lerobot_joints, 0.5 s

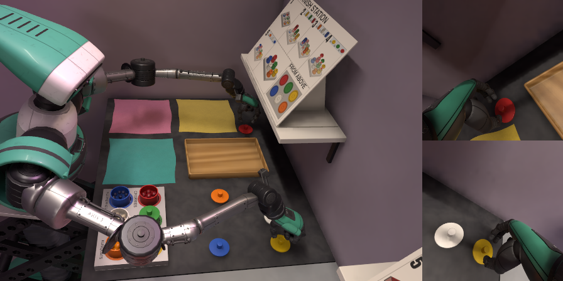R joints 89 32 -69 61 -128 64 -142, 746 -237 831, -1 0 -100, 99 -14 -1, 36, tips 15 22 124, 24 73 126, 6 72 126, -10 40 66, -22 39 60. L joints 91 40 -72 55 63 -58 22, 748 340 836, 0 0 -100, -99 -10 0, 35, tips 15 -22 124, 23 -72 126, 6 -72 126, -10 -40 66, -21 -39 60. Torso joints 158. Base. Camera 373 -819 1694, 15 76 -64, 99 -12 10
{"right_j1.pos": 88.9, "right_j2.pos": 32.4, "right_j3.pos": -69.3, "right_j4.pos": 60.9, "right_j5.pos": -128.5, "right_j6.pos": 64.3, "right_j7.pos": -142.4, "right_grip.pos": 38, "right_thumb_x.pos": 14.9, "right_thumb_y.pos": 21.5, "right_thumb_z.pos": 124.5, "right_index_x.pos": 23.5, "right_index_y.pos": 72.8, "right_index_z.pos": 125.7, "right_middle_x.pos": 6.1, "right_middle_y.pos": 72.4, "right_middle_z.pos": 125.7, "right_ring_x.pos": -9.8, "right_ring_y.pos": 40.0, "right_ring_z.pos": 65.8, "right_little_x.pos": -21.5, "right_little_y.pos": 39.4, "right_little_z.pos": 59.5, "left_j1.pos": 91.5, "left_j2.pos": 40.1, "left_j3.pos": -72.1, "left_j4.pos": 54.5, "left_j5.pos": 63.4, "left_j6.pos": -57.6, "left_j7.pos": 21.9, "left_grip.pos": 36, "left_thumb_x.pos": 15.1, "left_thumb_y.pos": -22.1, "left_thumb_z.pos": 124.3, "left_index_x.pos": 23.4, "left_index_y.pos": -72.2, "left_index_z.pos": 125.6, "left_middle_x.pos": 6.4, "left_middle_y.pos": -72.0, "left_middle_z.pos": 125.5, "left_ring_x.pos": -9.9, "left_ring_y.pos": -40.3, "left_ring_z.pos": 66.3, "left_little_x.pos": -20.9, "left_little_y.pos": -39.0, "left_little_z.pos": 59.6, "t1.pos": 158.4, "forward.pos": 0.0, "left.pos": 0.0, "turn_left.pos": 0.0}

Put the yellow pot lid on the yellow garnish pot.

{"right_j1.pos": 88.4, "right_j2.pos": 32.3, "right_j3.pos": -69.5, "right_j4.pos": 60.8, "right_j5.pos": -128.8, "right_j6.pos": 63.7, "right_j7.pos": -142.1, "right_grip.pos": 37, "right_thumb_x.pos": 15.1, "right_thumb_y.pos": 21.2, "right_thumb_z.pos": 124.6, "right_index_x.pos": 23.5, "right_index_y.pos": 72.0, "right_index_z.pos": 125.7, "right_middle_x.pos": 6.1, "right_middle_y.pos": 71.4, "right_middle_z.pos": 125.7, "right_ring_x.pos": -9.9, "right_ring_y.pos": 40.0, "right_ring_z.pos": 65.0, "right_little_x.pos": -21.0, "right_little_y.pos": 39.5, "right_little_z.pos": 58.6, "left_j1.pos": 91.1, "left_j2.pos": 39.6, "left_j3.pos": -72.2, "left_j4.pos": 54.0, "left_j5.pos": 62.9, "left_j6.pos": -56.9, "left_j7.pos": 22.1, "left_grip.pos": 37, "left_thumb_x.pos": 15.0, "left_thumb_y.pos": -21.6, "left_thumb_z.pos": 124.4, "left_index_x.pos": 23.4, "left_index_y.pos": -71.1, "left_index_z.pos": 125.6, "left_middle_x.pos": 6.4, "left_middle_y.pos": -72.0, "left_middle_z.pos": 125.6, "left_ring_x.pos": -10.0, "left_ring_y.pos": -41.1, "left_ring_z.pos": 66.1, "left_little_x.pos": -20.5, "left_little_y.pos": -39.1, "left_little_z.pos": 59.6, "t1.pos": 158.4, "forward.pos": 0.0, "left.pos": 0.0, "turn_left.pos": 0.0}
